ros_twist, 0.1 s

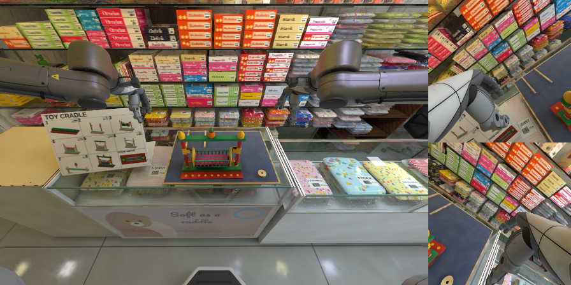R 616 -272 1180, 0 0 -100, 100 0 0, 104, tips 9 -10 133, 26 112 135, 7 112 136, -11 43 72. L 616 274 1179, -1 0 -100, -100 -1 1, 47, tips 13 -19 134, 25 -82 136, 6 -82 135, -11 -43 71. Base. Head 0 43. Camera 138 0 1479, 73 0 -68, 0 -100 0

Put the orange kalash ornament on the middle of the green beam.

finished: true
